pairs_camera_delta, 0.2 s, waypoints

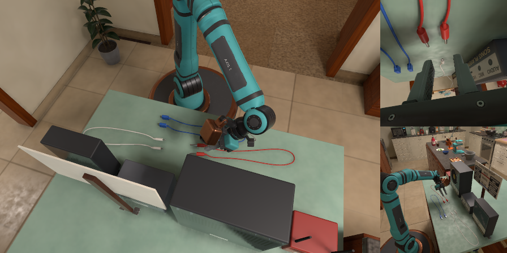R 66 65 895, -68 39 62, 2 86 -51, 29. Camera 881, -4 -51 -86

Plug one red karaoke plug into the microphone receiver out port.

position x=+7 y=+28 z=+20 rotation rx=+0.3 ry=+2.8 rz=+4.7
